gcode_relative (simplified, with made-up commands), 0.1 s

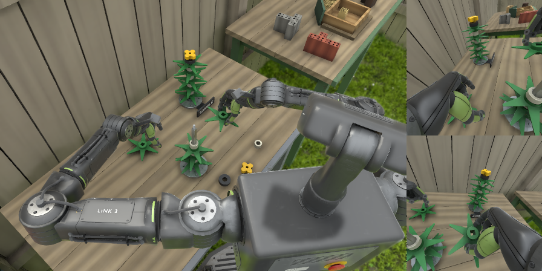R 466 91 926, -9 39 -91, 97 22 0, 28, tips 15 16 125, 15 74 126, 6 45 63, -10 43 56, -22 42 51. L 439 312 878, -5 -39 -92, -99 10 1, 38, tips 15 -11 125, 15 -83 126, 6 -44 74, -10 -40 66, -21 -39 60. Base. Camera -206 264 1730, 59 -9 -80, -12 -99 2

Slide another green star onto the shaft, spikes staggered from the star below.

T1 G91 G1 X-10.9 Y11.9 Z16.2 A0.0 B0.0 C0.0 S12.6
T2 G91 G1 X5.1 Y9.9 Z-7.2 A-0.1 B0.1 C4.1 S38.2
